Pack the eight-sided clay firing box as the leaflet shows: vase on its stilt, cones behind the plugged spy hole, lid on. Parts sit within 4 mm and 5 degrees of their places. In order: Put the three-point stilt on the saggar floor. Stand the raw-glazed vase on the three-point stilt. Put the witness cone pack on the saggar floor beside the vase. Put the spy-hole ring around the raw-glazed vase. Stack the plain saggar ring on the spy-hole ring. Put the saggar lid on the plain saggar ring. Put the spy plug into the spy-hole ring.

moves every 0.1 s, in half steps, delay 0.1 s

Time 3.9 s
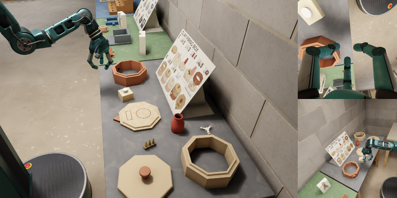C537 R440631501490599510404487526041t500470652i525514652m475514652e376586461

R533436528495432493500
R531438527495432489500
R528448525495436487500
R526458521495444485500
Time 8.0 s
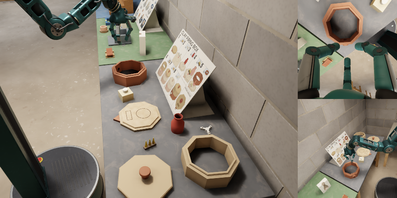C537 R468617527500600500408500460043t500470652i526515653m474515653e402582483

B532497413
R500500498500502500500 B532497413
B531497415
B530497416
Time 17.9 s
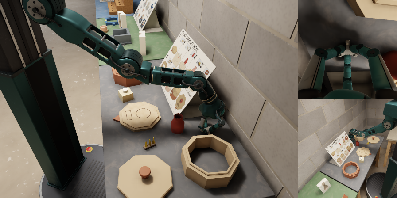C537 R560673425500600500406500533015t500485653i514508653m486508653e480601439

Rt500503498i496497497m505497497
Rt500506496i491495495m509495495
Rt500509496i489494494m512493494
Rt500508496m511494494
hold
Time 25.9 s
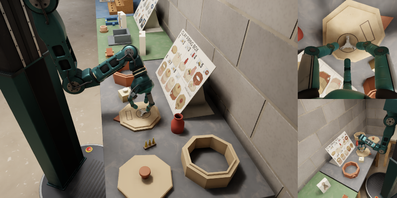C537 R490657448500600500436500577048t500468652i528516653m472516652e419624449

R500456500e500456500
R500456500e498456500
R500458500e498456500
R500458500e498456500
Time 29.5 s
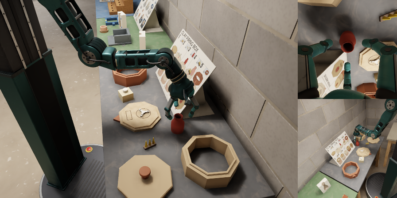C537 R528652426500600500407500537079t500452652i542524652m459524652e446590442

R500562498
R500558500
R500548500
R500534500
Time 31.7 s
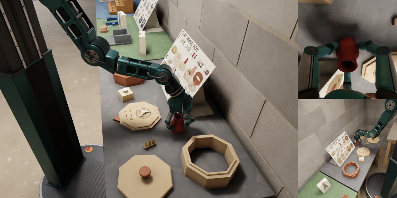C537 R528666426500600500407500537053t500466652i530517653m468518653e449589442

Rt500502500i499500500m501499500
Rt500507499i494497498m507496498
Rt500511497i489494496m512493496
Rt500513496i485492495m515491495
Ri486492495
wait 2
R502484502
R502468502
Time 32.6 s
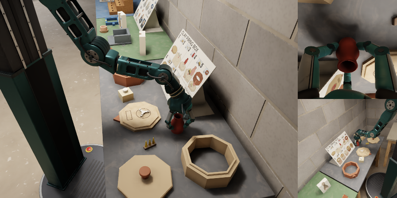C537 R528666426500600500407500537050t500468652i528516652m470517652e449589442

R502452502
R498446500
R500454500
R500468500
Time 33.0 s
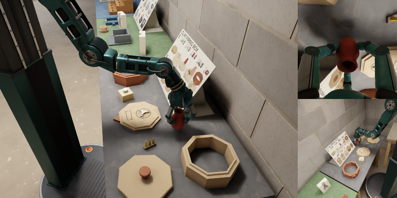C537 R528657426501600500407501537050t500468652i528516652m470517652e446590442

R500484500
hold
hold
R485498509
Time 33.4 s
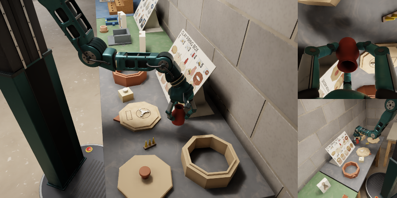C537 R528654426500600500407500537050t500468652i528516652m470517652e446590442

R469494520502498500500
R446492533i486493495m515493495
R429490541500496500500i486493495m515493495
R415490549500496500500i486493495m515493495
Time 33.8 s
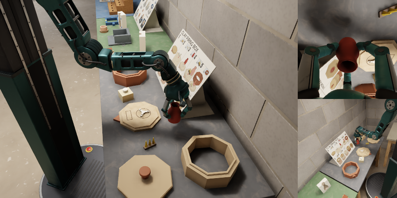C537 R520653431500600501407500536050t500468652i528516652m470517652e436594445

R411490550502496500500i486493495m515493495
R411492550502496500500i486493495m515493495
R415496549i486494495m515493495
R425502543500496502500i486494495m515493495
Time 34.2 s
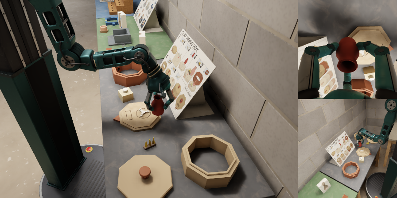C537 R502651441501600501406501533050t500468652i528516652m470517652e417598447

R440510534i486494495m515493495
R460516523502498502500i486494495m515493495
R477518513i486494495m515493495
R492512505i486494495m515494495
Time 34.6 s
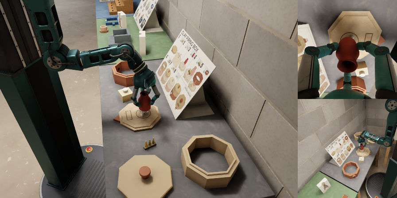C537 R491653448500600501405500531050t500468652i528516652m470517652e408598447

Ri486494495m515494495
Ri486494495m516494495
Ri486494495m516494495
R500500500i486494495m516494495
R500508498i486494495m516494495
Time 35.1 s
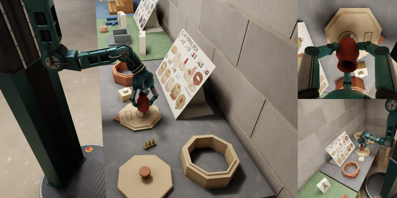C537 R491654448500600502405500532050t500468652i528516652m470517652e408598447

R500516498i486494495m516494495
R500518498i486494495m516494495
R500514500i486494495m516494495
R500508500i486494495m516494495
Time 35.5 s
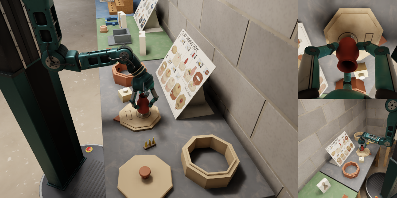C537 R490657448500600502405499532050t500468652i528516652m470517652e408598447

Ri486494495m516494495
Ri486495495m516494495
Rt500512496i486495495m516494495
R500500500t500509497i489496497m512496497
Rt500503499i496499499m504499499
Rt500499500i501500500m499500500
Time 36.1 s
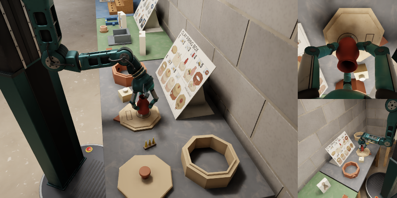C537 R491658448500600502405500532050t500468652i528516652m470518652e408598447

Rt500499500i501501500m499501500
Rt500498500i502501500m499501500
Rt500498500i502501500m498501500
Rt500493500i505503500m495503500
Rt500488500i509505500m491505500
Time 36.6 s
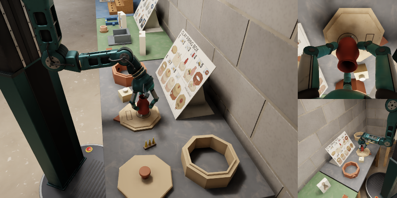C537 R491658448500600502405500531056t500465653i531518652m467519652e408598447

Rt500486500i512507500m488507500
Rm492505500
Rm496502500
hold
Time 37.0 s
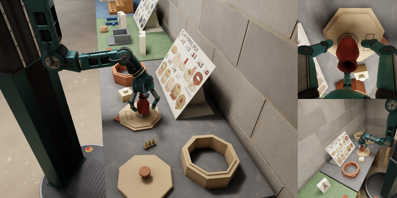C537 R491658448500600502405500532082t500451653i542524652m456525652e408598447

Rt500499500
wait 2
R500482500t500506500i495497500m505497500
R502458500t500512500i490494500m510494500
R502430498500510500500t500512500i490494500m510494500
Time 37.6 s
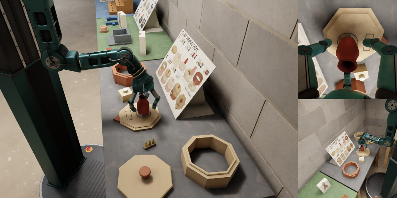C537 R491656448500600502405500532079t500453653i542524652m458524652e408598447

R499414492500522500500t500512500i490494500m510494500
R494416476500540500500t500506500i490494500m510494500
R487434457500556502500t500506500i496498500m504497500
R484466441500564502500t500504500i496498500m504497500
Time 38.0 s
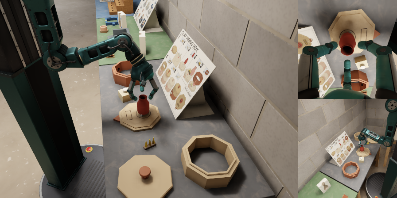C537 R490640445501600502413500550052t500466653i529517652m470517653e410598447

R482494433500566502500t500504499i497498499m503498499
R484512431500568502500t500507498i492495498m508495498
R490520431500568502500t500502500i499499500m501499500
R498522434498568502500t500505499i495497499m505497499
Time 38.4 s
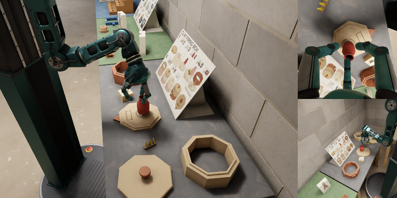C537 R486638431501600502446499584039t500472652i524514651m476514651e413598447

R506524434498566502500t500497501i503502501m497501501
R516522437498566502500
R524522437498566502500
R532522442498566502500
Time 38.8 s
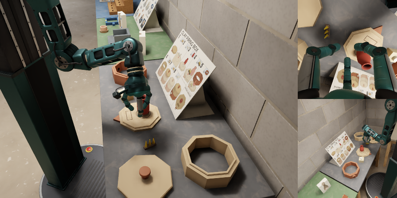C537 R488643418501600502491498600042t500470652i525515652m475515652e424597445

R538524444498566502500
R542530447498566502500
R541538451500564500500
R533546460500556500500
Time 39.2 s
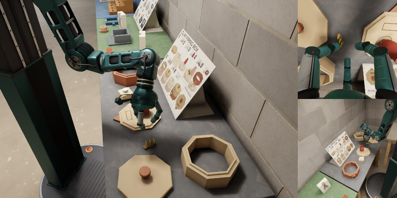C537 R496649407500600501537499593044t500470652i526515652m474515652e440592439

R522550471500546500500
R511542485498530500500
R506530494498518500500
R502516500500508500500
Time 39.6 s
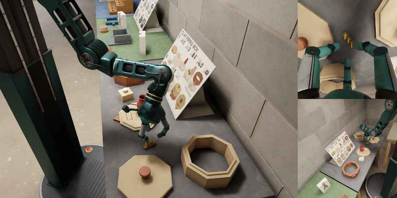C537 R500658401500600500562500578044t500470652i526515652m474515652e449588435

R500506502
hold
hold
R500512500
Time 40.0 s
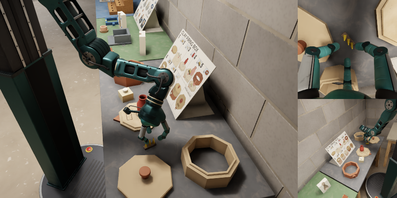C537 R500660401501600501564499577044t500470652i526515652m474515652e450588435

R498528500498500502500
R500544500
R500550500
R500546500
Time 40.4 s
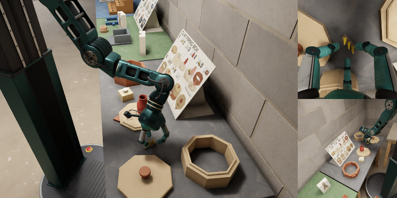C537 R500668401499600500564501577044t500470652i526515652m474515652e453586434

R500534500
R500522500
R500512500
R500506500
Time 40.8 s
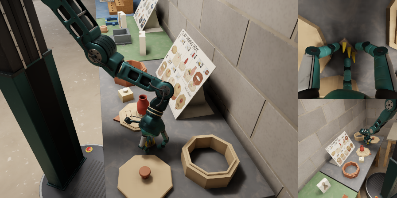C537 R500673401500600500564500577044t500470652i526515652m474515652e456584433

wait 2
Rt500503500i498499500m502499500
Rt500505500i496498500m504498500
hold
Rt500505500i496498500m504498500
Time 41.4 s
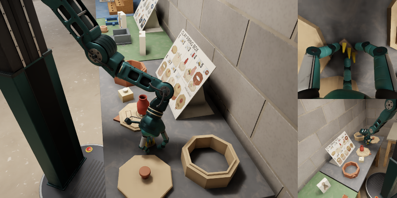C537 R500673401500600500564500577039t500473652i524514652m476514652e456584433

Rt500505500i496498500m504498500
Rt500505500i496498500m504498500
Rt500505500i496498500m504498500
Rt500505500i496498500m504498500
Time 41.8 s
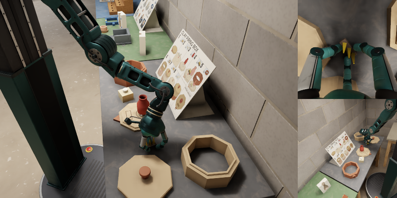C537 R500673401500600500564500577029t500479652i521512652m480512652e456584433

Rt500505500i496498500m504498500
Rt500500499i501500500m504498500
Rt500499500m504497500
Rm505497500
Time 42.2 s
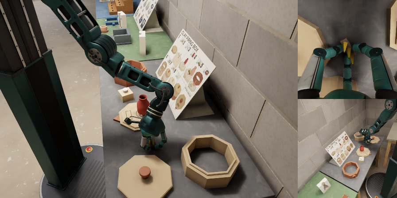C537 R500673401500600500564500577024t500481652i520512653m484509653e456584433

Rm505497500
Rt500501500i499499500m501499500
Rt500504498i494497498m504497497
Rt500507497i490494496m508495495
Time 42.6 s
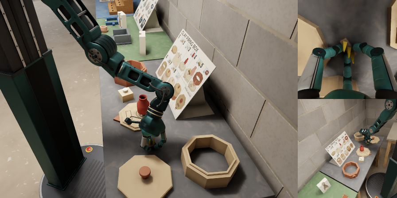C537 R500673401500600500564500577022t500481652i521512653m486508653e456584433

hold
hold
R500490500
R500476500m505497497
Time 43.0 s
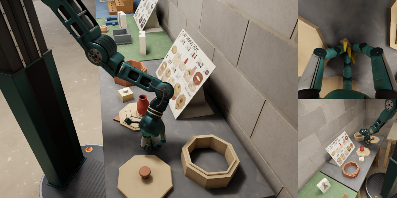C537 R500673401500600500564500577018t500485651i520512652m489506651e456584433

R502460502
R502450502
R500456502
R500470500
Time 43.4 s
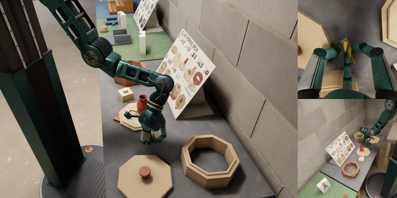C537 R500664402500600500564500577018t500485651i520512653m489506651e451587435

R498486500
hold
hold
hold
R500482502500494500500
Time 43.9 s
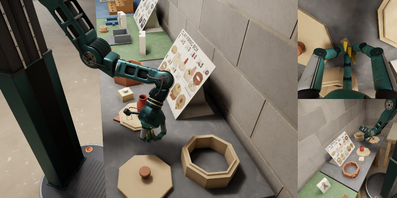C537 R500662402500600500564501577018t500485651i520512653m489506651e450588435

R495462508500488500500
R481442521502478500500
R463436538502468502500
R444452556502458502500
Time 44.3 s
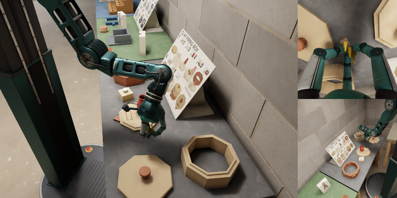C537 R497653404500600500555500583018t500485651i520512653m489506651e442592439

R431476574500452502500
R425496579500450502500
R427506581502448502500
R428512584504446502500
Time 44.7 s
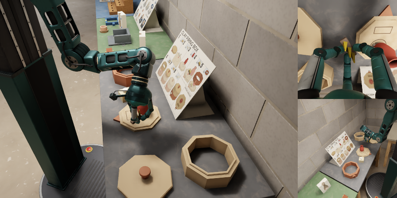C537 R484649419498600500525501597018t500485651i520512653m489506651e421597446

R432514584504444504500
R442514584502440504500
R456516583502436502500
R489522569504434502500
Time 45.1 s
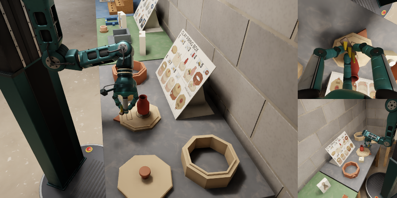C537 R471651437496600499483500599018t500485651i520512653m489506651e403597446

R521532551504436502500
R534546534504446502500
R529556522502456502500
R517550511502472500500
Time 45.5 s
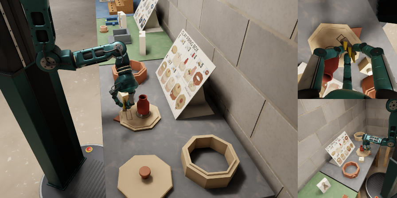C537 R474659446494600499444498583018t500485651i520512653m489506651e404597445

R508536505502484498500
R500518500
hold
hold
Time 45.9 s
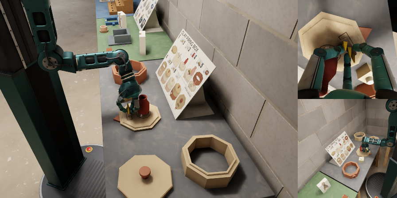C537 R475665447495600499436497576018t500485651i520512653m489506651e404597445

hold
hold
hold
R502506500498504502500
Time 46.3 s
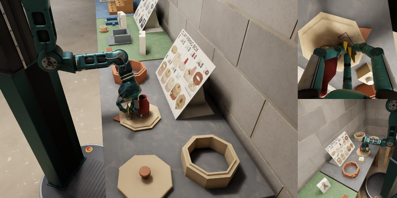C537 R475665447495600499436497577018t500485651i520512653m489506651e404597445

R502514498496506504500
R502518498
R500516500
R502508500500502500500
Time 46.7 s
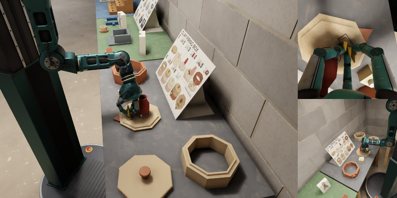C537 R476668447493600497438498578018t500485651i520512653m489506651e406597446

R500502500
hold
hold
Ri491495496
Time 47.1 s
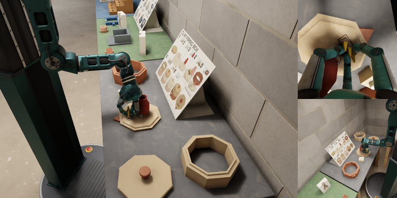C537 R476669447493600498439498579017t500485651i520512653m489506651e406598446

Rt500497500i496498497m499501499
Rt500486501i504503499m488507501
Rt500480502i510506500m481511502
Rt500480502i511507501m480511502
R500502500t500484501m485509501
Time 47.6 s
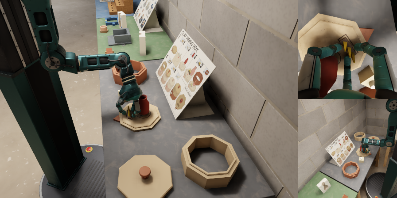C537 R476668447493600498439498579045t500468652i528516652m475514652e406597446

Rt500489500i504502500m488507501
Rm491505501
Rt500498500i499499500m496502501
Rt500506500i494497499m504498500
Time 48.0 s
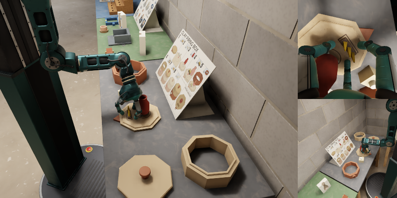C537 R476668447493600498439498579060t500458652i531518652m469518651e406597446

Rt500510499i491495498m509495499
hold
Rt500507499
R500500500i499500500m501499500
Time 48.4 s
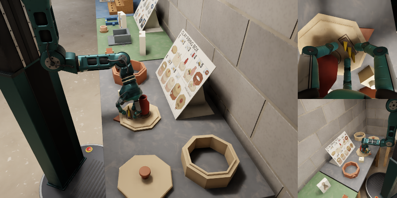C537 R476669447493600497439498579041t500467651i523513651m476514650e406598446

R500482500t500498501i505503501m495503501
R500458502t500487501i514508502m486508502
R494432504500504500500t500481501i519511502m481511502
R487418509500512502500i516509501m484509501
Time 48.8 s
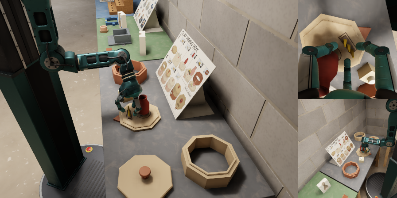C537 R475661448493600498439498579063t500458652i534519652m466520652e405597445

R476438532500528506500
R468468564497536508500t500497500
R474488589500520506500
R489494604502496502500
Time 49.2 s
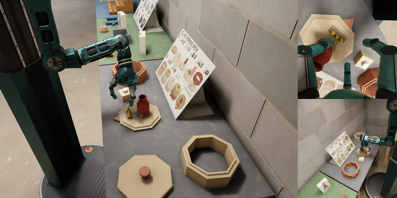C537 R470652459490600498454497589083t500450652i543525652m457525652e409598446

R499496610504480500500
R501494612506474500500
R501494612504478498500
R501496612502484496500
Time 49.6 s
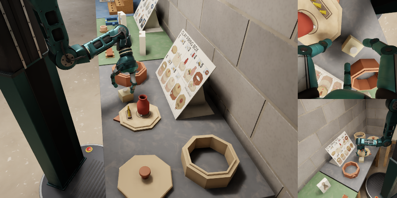C537 R470651481491600499441496581083t500450652i543525652m457525652e416597452

R499498610500490496500
R497500610502494496500
R497498610504496496500
R495496608504498496500
